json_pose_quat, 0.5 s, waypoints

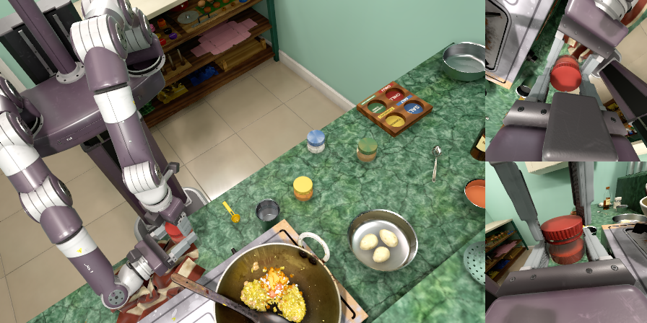R 483 26 193, -17 98 0, 98 17 0, 63. L 485 16 233, 1 0 -100, -89 -46 -1, 57. Base. Camera 1008 33 1050, -56 22 -80, 55 82 -16
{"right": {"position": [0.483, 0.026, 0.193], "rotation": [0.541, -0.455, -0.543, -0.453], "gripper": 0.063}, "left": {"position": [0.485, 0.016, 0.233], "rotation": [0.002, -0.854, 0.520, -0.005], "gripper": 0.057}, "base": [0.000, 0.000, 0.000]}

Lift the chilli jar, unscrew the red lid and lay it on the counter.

{"right": {"position": [0.484, 0.026, 0.192], "rotation": [0.538, -0.458, -0.539, -0.458], "gripper": 0.055}, "left": {"position": [0.483, 0.016, 0.233], "rotation": [-0.001, -1.000, 0.013, -0.001], "gripper": 0.048}}
